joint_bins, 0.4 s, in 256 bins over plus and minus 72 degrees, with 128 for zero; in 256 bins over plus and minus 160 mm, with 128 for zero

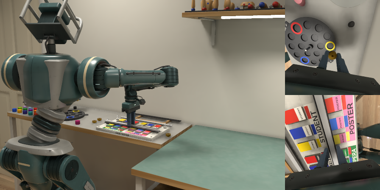R joints 91 58 -108 122 -98 76 -18, 372 -228 43, 0 0 -100, -99 13 0, 26. L joints 82 37 -80 69 82 -92 100, 575 263 99, 0 0 -100, 93 -36 0, 25. Torso joints 356. Base. Camera -1063 -906 514, 90 38 -19, 39 -92 1

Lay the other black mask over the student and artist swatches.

132 120 135 114 138 134 120 152 128 128 128 128 128 128 128 0 128 128 128 128
